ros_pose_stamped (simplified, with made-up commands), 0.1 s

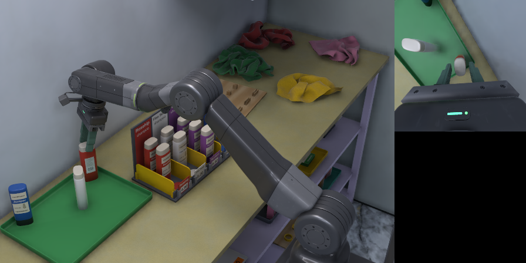R 804 29 138, 12 22 -97, 88 -48 0, 42. Base. Camera -276 1054 1212, 45 -68 -58, -83 -56 0
pose: {position: {x: 0.8044, y: 0.0295, z: 0.1376}, orientation: {x: -0.852, y: -0.507, z: -0.111, w: 0.066}}
gripper: {position: 0.0421}
base: {forward: 0.0000, left: 0.0000, turn_left: 0.000}

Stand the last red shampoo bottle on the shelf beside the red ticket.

pose: {position: {x: 0.8039, y: 0.0298, z: 0.1339}, orientation: {x: -0.852, y: -0.507, z: -0.111, w: 0.066}}
